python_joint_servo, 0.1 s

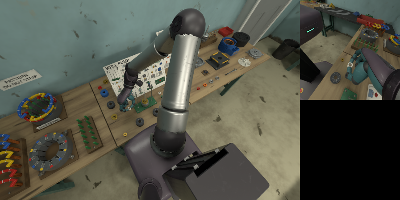R joints 40 47 42 113 5 58 -92, 331 61 170, -43 -4 -90, -11 99 0, 5, tips 18 32 106, 18 60 108, 7 45 63, -10 42 56, -22 41 51. Torso joints 726. Base. Head -31 60. Camera -1 119 834, 43 -25 -87, -51 -86 0
arm.servo_j([0.698, 0.822, 0.730, 1.969, 0.096, 1.009, -1.612])
arm.gripper.move(0.005)
arm.move_thumb(0.018, 0.032, 0.106)
arm.move_index(0.018, 0.060, 0.108)
arm.move_middle(0.007, 0.045, 0.063)
arm.move_ring(-0.010, 0.042, 0.056)
arm.move_little(-0.022, 0.041, 0.051)
torso.move(0.726)
base.move(0.000, 0.000, 0.000)
head.move(-0.535, 1.051)

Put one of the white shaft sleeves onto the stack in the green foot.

arm.servo_j([0.818, 0.758, 0.724, 1.881, 0.122, 1.170, -1.625])
arm.gripper.move(0.000)
arm.move_thumb(0.018, 0.039, 0.103)
arm.move_index(0.019, 0.051, 0.104)
arm.move_ring(-0.010, 0.042, 0.057)
